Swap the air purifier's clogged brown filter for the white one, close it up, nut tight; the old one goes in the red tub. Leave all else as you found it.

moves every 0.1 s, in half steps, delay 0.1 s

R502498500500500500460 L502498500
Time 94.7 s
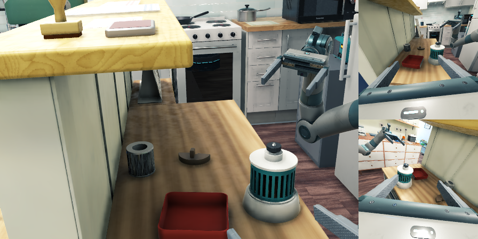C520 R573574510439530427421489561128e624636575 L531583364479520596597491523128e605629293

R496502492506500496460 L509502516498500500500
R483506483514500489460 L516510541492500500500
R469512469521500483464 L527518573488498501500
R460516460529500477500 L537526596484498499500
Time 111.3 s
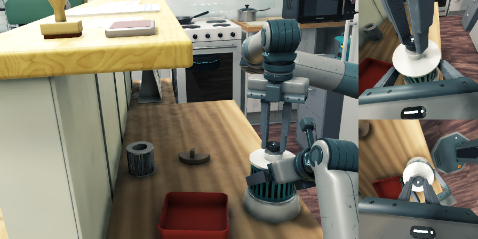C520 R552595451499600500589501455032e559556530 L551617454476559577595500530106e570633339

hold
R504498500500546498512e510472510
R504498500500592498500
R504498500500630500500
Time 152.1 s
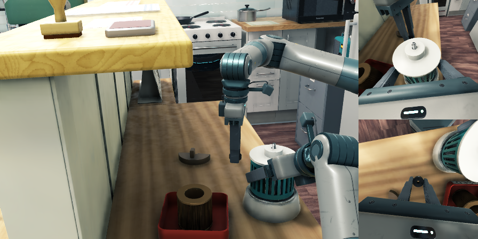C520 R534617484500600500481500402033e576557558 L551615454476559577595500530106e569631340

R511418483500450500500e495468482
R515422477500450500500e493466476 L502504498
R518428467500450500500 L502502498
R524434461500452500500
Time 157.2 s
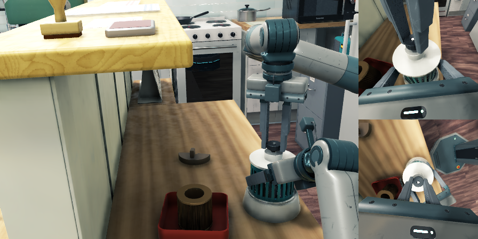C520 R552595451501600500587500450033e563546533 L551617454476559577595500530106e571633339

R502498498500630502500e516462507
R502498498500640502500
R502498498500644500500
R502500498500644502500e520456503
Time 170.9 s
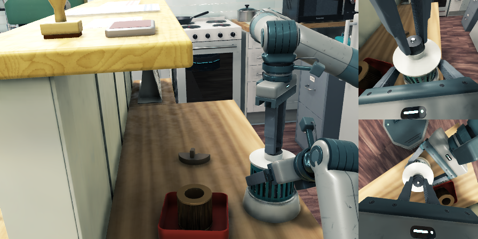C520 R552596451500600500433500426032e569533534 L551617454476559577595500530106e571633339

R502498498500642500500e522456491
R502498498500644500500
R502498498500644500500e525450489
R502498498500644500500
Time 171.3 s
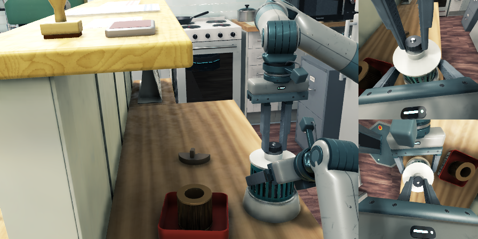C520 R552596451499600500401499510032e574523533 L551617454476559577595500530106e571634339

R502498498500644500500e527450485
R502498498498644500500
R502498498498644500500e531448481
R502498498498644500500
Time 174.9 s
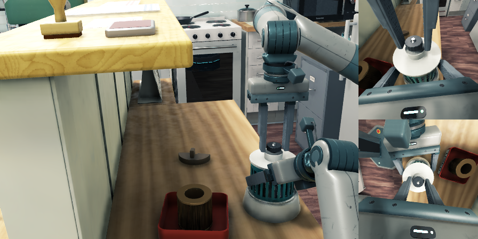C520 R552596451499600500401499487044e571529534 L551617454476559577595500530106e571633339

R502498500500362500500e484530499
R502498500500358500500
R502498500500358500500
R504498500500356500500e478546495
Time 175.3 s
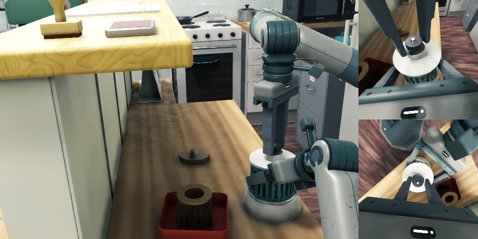C520 R552596451500600500440499420044e568535534 L551617454476559577595500530106e571633339

R502498500500356500500
R502500500500356500500
R502500500502358500500e480546491
R502500500500358502500
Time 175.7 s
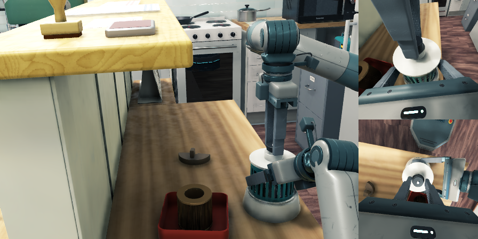C520 R552596451500600499530499405044e564545533 L551617454476559577595500530106e571633339

R502498500500360502500e486536491
R504498500500394500500
R502498500502442500479
R502498500502514500500
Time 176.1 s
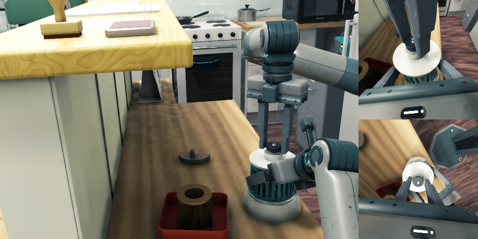C520 R552596451500600499586499449040e562550532 L551617454476559577595500530106e570633339

R502498500500576500500
R502498500500620500500e512468505
R502498500502638500500
R502498500502642500500e518454507
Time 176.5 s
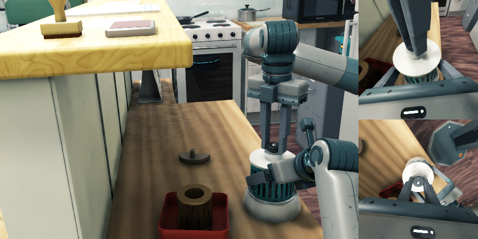C520 R552596451500600499567499425034e563547533 L551617454476559577595500530106e570633339

R502498500500644500500
R504498498502644500500
R504498498502644500500e516460499
R504498498500644500500
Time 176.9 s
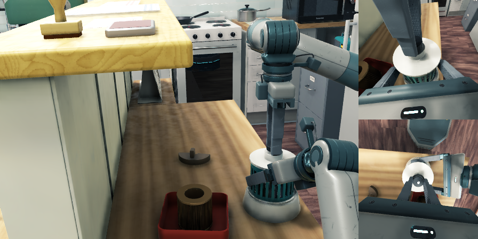C520 R552596451500600499489499401034e566540534 L551617454476558577595500530106e571633339

R504500498500644500500e520454497
R502500498500644500500
R502500498500644500500
R502500498500646500500e522454491
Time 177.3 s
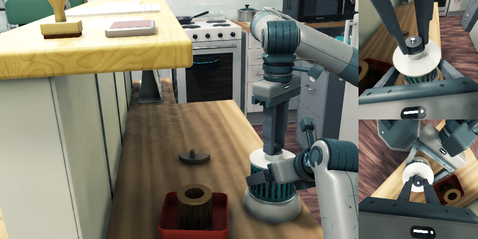C520 R552596451499600500420499441034e569532534 L551617454476559578596500530106e571633339

R502500498500644500500
R502498498500622500500
R502498500498592500500
R502498500498568500500e514478495 L500498500500496500500
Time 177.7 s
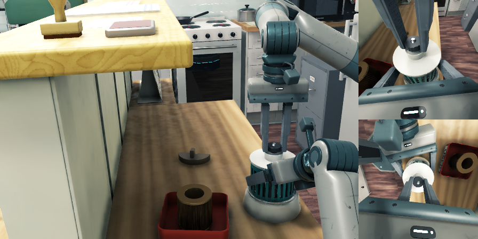C520 R552596451500600501401500516032e573525533 L551617454477559578596500529106e571633339

R502498500500496500500 L502498500500498500500
hold
hold
hold
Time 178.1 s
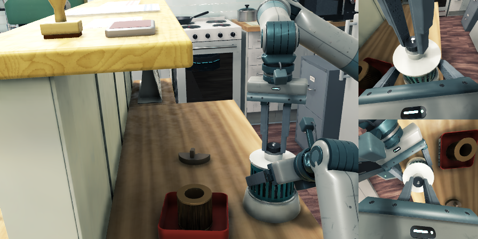C520 R552596451500600500405500531032e574523532 L551617454476559577595499530106e570634339

hold
R502498500500496500512 L504498500500504500518
R504498500500498500526 L504498500500506500522
hold
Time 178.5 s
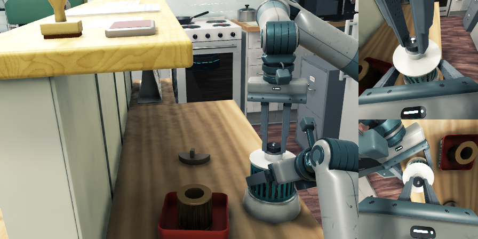C520 R552596451500600500404500528032e574524532 L551617454475559577595500531114e570634340

L502498500
hold
R502494500 L504496498
R502476500 L507486486
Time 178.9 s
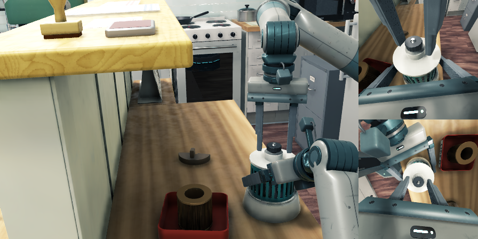C520 R552596451500600500404500527058e574524532 L551617454477559578596499529128e570633339

R502454502 L513474469
R506440506 L516464455
R511442514 L520460447
R526452535 L525458433
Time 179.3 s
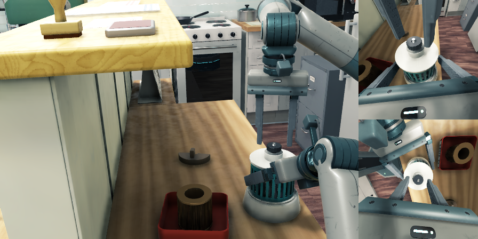C520 R552590451500600500404500527058e575521533 L553613450477559578596499529128e570631336

R539464556 L528454421
R554472580 L528454417
R560478589e554500584 L527460427
R556482583 L520474453
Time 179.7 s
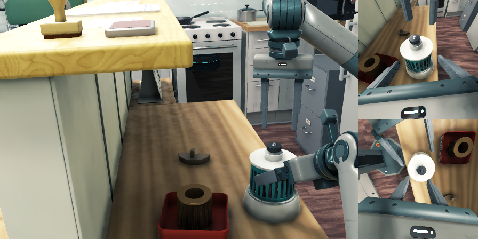C520 R558584459500600500404500527058e581520540 L556606438477558578596500529128e572625325

R545486568 L511486477
R528492541 L504496494
R515496519
hold
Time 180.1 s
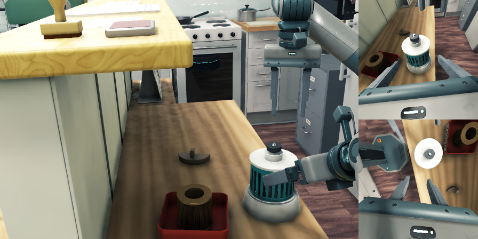C520 R566581471500600500404500527058e589520552 L559603432477559578596500529128e574623319

hold
hold
hold
hold
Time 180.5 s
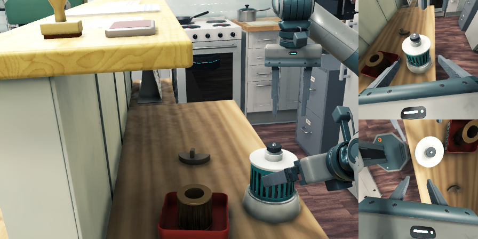C520 R566581472500600500404500527058e589520553 L558603432477559578596499529128e574623319

hold
hold
hold
hold
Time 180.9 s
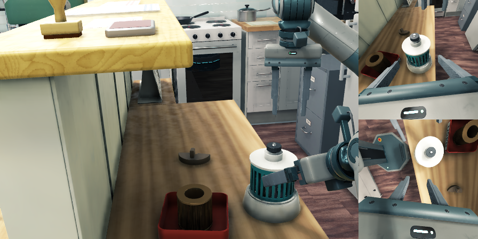C520 R566581472500600500404500527058e589520553 L558603432477559578596499529128e574623319

hold
hold
hold
hold
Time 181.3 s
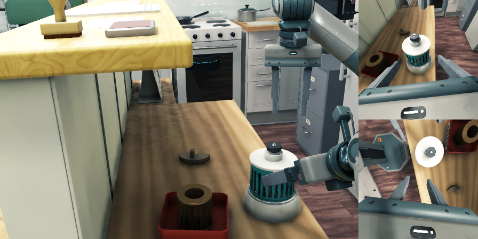C520 R566581472500600500404500527058e589520553 L558603432477559578596499529128e574623319

done
